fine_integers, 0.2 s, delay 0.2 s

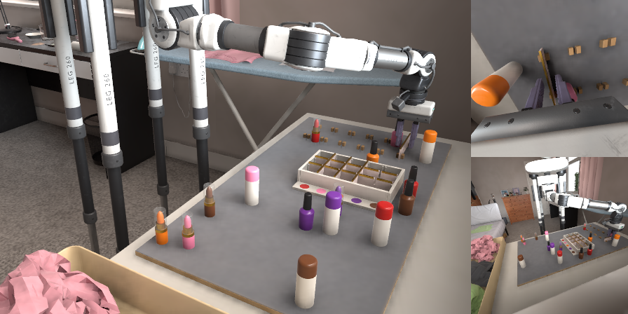R 662 463 43, 0 2 -100, -95 -32 -1, 24. Base. Camera 1224 -638 540, -69 59 -43, 65 76 0
66232,46348,4292,-25419,18234,124,2385,0,0,0

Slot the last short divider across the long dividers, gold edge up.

66243,46331,4290,-25419,18234,124,0,5,-2,0
